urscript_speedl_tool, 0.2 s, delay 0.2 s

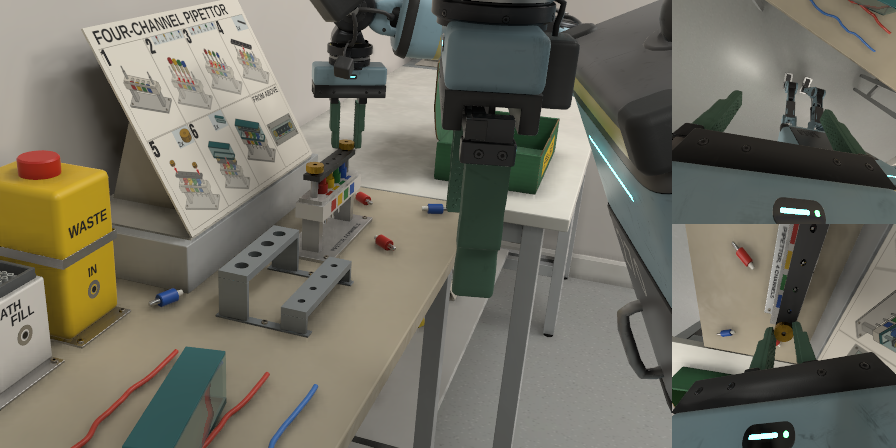R 30 358 1232, 1 100 0, -99 1 -11, 24. L 84 176 431, 0 100 0, 10 0 99, 110. Base. Camera 502, 1 38 93, 100 -4 0

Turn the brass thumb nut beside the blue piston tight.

speedl(in_tool([0.003, -0.002, 0.000, 0.01, 0.02, 1.51]), a=5) # right
rq_move(255) # right
speedl(in_tool([0.000, 0.000, 0.000, 0.00, 0.00, 0.00]), a=5) # left
rq_move(0) # left
set_base([0.000, 0.000, 0.00])
